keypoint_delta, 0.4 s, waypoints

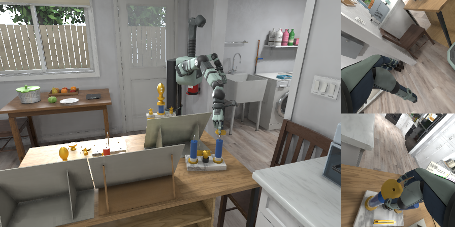R 278 501 1104, 16 98 -8, -37 -2 -93, 34, tips 12 8 104, 13 72 105, 5 37 53, -9 36 46. L 509 459 2188, 1 100 1, -39 0 92, 81, tips 13 10 103, 18 -89 104, 3 -90 105, -11 -90 102. Base. Camera 1507, 0 34 94, 100 -1 0

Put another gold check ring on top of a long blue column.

R496505501498499485510500514t502514499i501487499m500500500r500500500 L501500500 B500500500
